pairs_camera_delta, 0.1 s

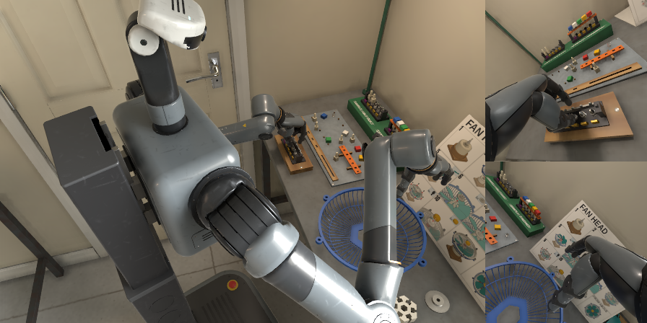R 438 55 885, 7 69 72, 86 -41 31, 96, tips 17 -13 122, 29 106 123, 6 107 125, -18 107 121. L 182 -71 1225, 12 68 73, -83 47 -29, 8, tips 17 -29 124, 25 -63 125, 6 -44 74, -13 -40 67. Base. Camera 897, -7 -69 -72

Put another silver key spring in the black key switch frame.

R: position x=+0 y=+0 z=+0 | L: position x=+27 y=+3 z=-11 rotation rx=+0.1 ry=+0.7 rz=+0.7 thumb thumb_x=+0 thumb_y=+0 thumb_z=+0 index index_x=+0 index_y=-1 index_z=+0 middle middle_x=+0 middle_y=+0 middle_z=+0 ring ring_x=+0 ring_y=+0 ring_z=+0 | base forward=+0 left=+0 turn_left=+0.0
